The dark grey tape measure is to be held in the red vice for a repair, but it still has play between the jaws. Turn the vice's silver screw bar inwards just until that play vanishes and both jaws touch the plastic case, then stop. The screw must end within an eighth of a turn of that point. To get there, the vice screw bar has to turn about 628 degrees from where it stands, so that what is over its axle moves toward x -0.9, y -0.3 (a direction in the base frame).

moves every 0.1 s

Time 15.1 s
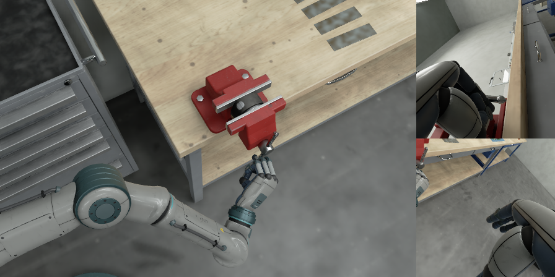C568 R528656228500600500578500563093t515490622i521603619m504605623r487605619l472601598e452607148 L532723328483517597416549477000t521455580i519456617m506464586r491469578l480468571e454668288

L532488519i499498501
L526478516i498493503
L518470512i498490504
L510464508
L500462503i498490504
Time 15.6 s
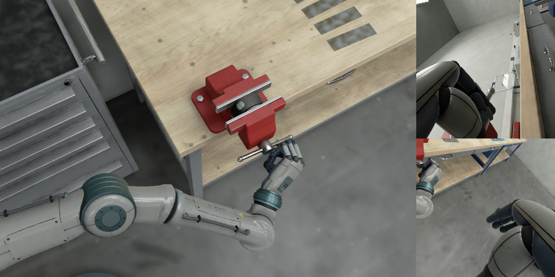C568 R529657229499600500578501563093t515490622i521603619m504605623r487605619l472601598e452607148 L544712334483517597415548477000t521455580i519459615m506464586r491469578l480468571e456669285

L492461498
L483464495e489467519
L476470492e487466517
L474478489i499495502e488469512
L477488488i500502499e491477507
